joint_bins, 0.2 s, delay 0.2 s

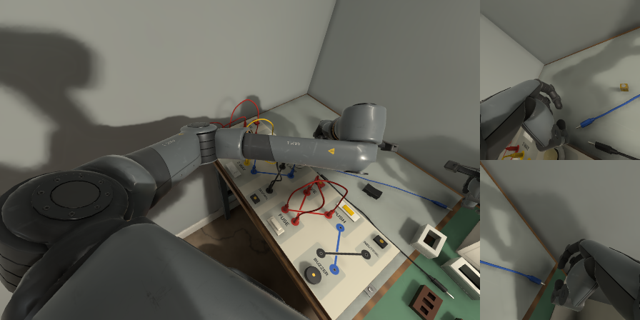R joints 97 88 -119 116 46 -58 85, 599 -392 883, -6 -24 -97, 93 -37 3, 10, tips 17 28 108, 26 65 109, 6 44 75, -13 40 66. L joints 58 23 -61 101 25 -106 83, 585 -16 891, -3 11 -99, -97 -25 0, 10, tips 17 -28 108, 26 -64 109, 6 -44 75, -13 -40 66. Torso joints 581. Base. Head 28 52. Camera 131 35 1330, 53 29 -79, 47 -88 -1

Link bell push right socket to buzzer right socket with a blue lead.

128 128 128 128 128 128 128 25 128 128 128 128 128 128 128 128 128 128 128 128 128 128 128 128 128 129 128 27 128 128 128 128 128 128 128 128 128 128 128 128 128 128 128 128 128 128
